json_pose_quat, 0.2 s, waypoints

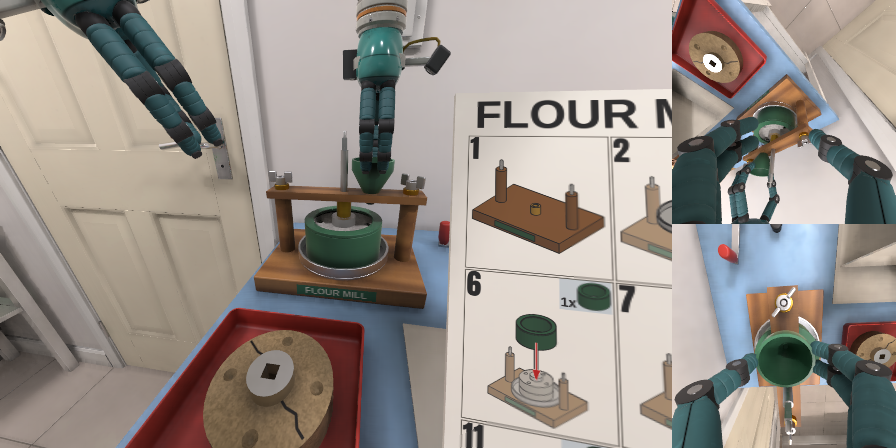R 521 -165 1020, 1 -3 -100, -92 39 -2, 56, tips 0 -36 145, 12 36 146, -12 37 147. L 487 62 1057, 16 -40 -90, 93 37 0, 55, tips 0 36 146, 12 -36 147, -12 -36 146. Base. Head -14 24. Camera 197 -23 1066, 88 -23 -41, -25 -97 0
{"right": {"position": [0.521, -0.165, 1.020], "rotation": [0.004, 0.552, -0.834, 0.013], "gripper": 0.056, "thumb": [0.000, -0.036, 0.145], "index": [0.012, 0.036, 0.146], "middle": [-0.012, 0.037, 0.147]}, "left": {"position": [0.487, 0.062, 1.057], "rotation": [0.182, 0.548, 0.807, -0.123], "gripper": 0.055, "thumb": [0.000, 0.036, 0.146], "index": [0.012, -0.036, 0.147], "middle": [-0.012, -0.036, 0.146]}, "base": [0.000, 0.000, 0.000], "head": [-0.250, 0.420]}

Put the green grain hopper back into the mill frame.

{"right": {"position": [0.521, -0.166, 1.020], "rotation": [0.006, 0.552, -0.834, 0.006], "gripper": 0.061, "thumb": [0.000, -0.040, 0.145], "index": [0.012, 0.038, 0.146], "middle": [-0.012, 0.041, 0.147]}, "left": {"position": [0.487, 0.062, 1.056], "rotation": [0.179, 0.547, 0.809, -0.121], "thumb": [0.000, 0.037, 0.146]}, "head": [-0.240, 0.420]}
